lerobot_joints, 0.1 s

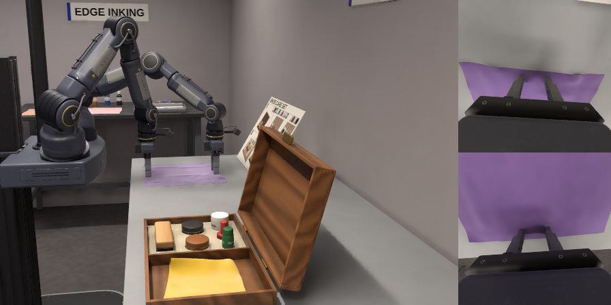R joints -45 55 -17 118 -9 19 42, 335 -14 863, 0 0 -100, 1 -100 0, 44. L joints -18 75 2 57 -24 58 35, 591 -11 863, 0 0 -100, 2 -100 0, 44. Torso joints 583. Base. Camera 323 -1783 1366, 17 96 -24, 98 -18 1
{"right_j1.pos": -44.8, "right_j2.pos": 55.3, "right_j3.pos": -16.7, "right_j4.pos": 118.3, "right_j5.pos": -9.2, "right_j6.pos": 19.0, "right_j7.pos": 42.4, "right_grip.pos": 40, "left_j1.pos": -18.3, "left_j2.pos": 74.6, "left_j3.pos": 1.7, "left_j4.pos": 56.8, "left_j5.pos": -24.4, "left_j6.pos": 57.8, "left_j7.pos": 34.7, "left_grip.pos": 40, "t1.pos": 582.8, "forward.pos": 0.0, "left.pos": 0.0, "turn_left.pos": 0.0}

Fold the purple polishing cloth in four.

{"right_j1.pos": -44.6, "right_j2.pos": 55.4, "right_j3.pos": -16.6, "right_j4.pos": 118.3, "right_j5.pos": -9.5, "right_j6.pos": 19.0, "right_j7.pos": 42.0, "right_grip.pos": 31, "left_j1.pos": -18.2, "left_j2.pos": 74.8, "left_j3.pos": 1.7, "left_j4.pos": 56.7, "left_j5.pos": -24.5, "left_j6.pos": 57.7, "left_j7.pos": 34.6, "left_grip.pos": 31, "t1.pos": 582.1, "forward.pos": 0.0, "left.pos": 0.0, "turn_left.pos": 0.0}
